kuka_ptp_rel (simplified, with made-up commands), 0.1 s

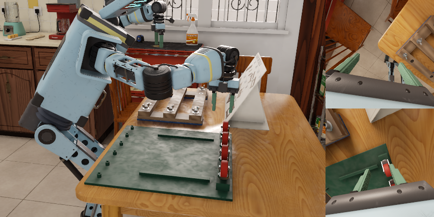R joints 106 67 -64 94 85 -102 -33, 514 -445 894, 0 0 -100, 85 -53 -1, 54. L joints 140 69 -84 109 104 -109 43, 449 377 1020, 0 0 -100, 0 -100 0, 110. Torso joints 339. Base. Camera -22 -1631 1338, 23 92 -33, 97 -24 2

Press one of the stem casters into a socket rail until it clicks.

R: PTP_REL {A1 -0.29, A2 0.17, A3 -0.01, A4 -1.49, A5 -0.26, A6 0.40, A7 -3.84}
